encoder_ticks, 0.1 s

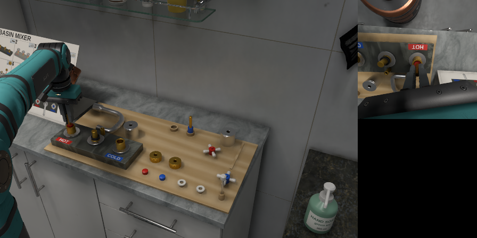R joints -14 -6 107 0 79 13, 575 132 104, 0 0 -100, -2 100 0, 9. Base. Camera -285 -425 779, 80 17 -58, 20 -98 -1
1883,1977,3264,2046,2948,2198,9,0,0,2048

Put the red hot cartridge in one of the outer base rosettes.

1883,1977,3262,2046,2950,2198,21,0,0,2048
